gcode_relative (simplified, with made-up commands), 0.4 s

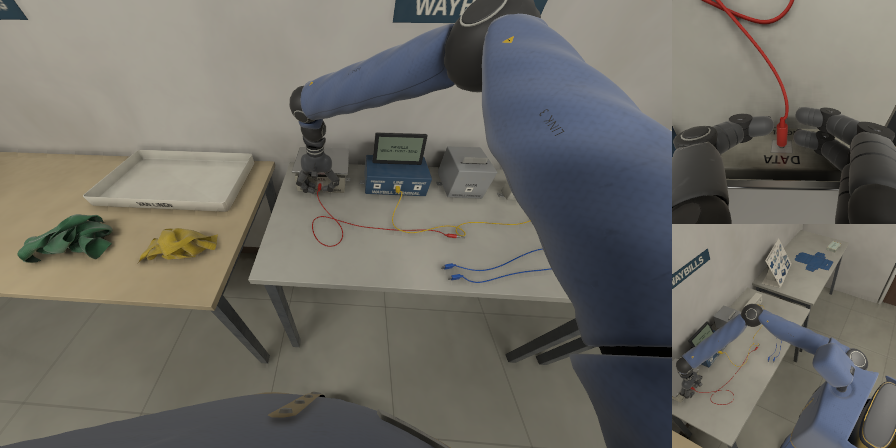R 835 249 39, 9 1 -100, -13 99 0, 24, tips 0 -24 159, 15 23 160, -15 23 160. Base. Camera 136 17 637, 66 15 -74, 22 -97 0

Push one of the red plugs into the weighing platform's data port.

G91 G1 X-1.0 Y-0.4 Z0.0 A-0.2 B-0.1 C0.3 S22.4
M100 (thumb) 0.0 1.1 -0.5
M100 (middle) 0.0 -2.8 -0.2
M100 (base) -0.3 -0.1 0.0
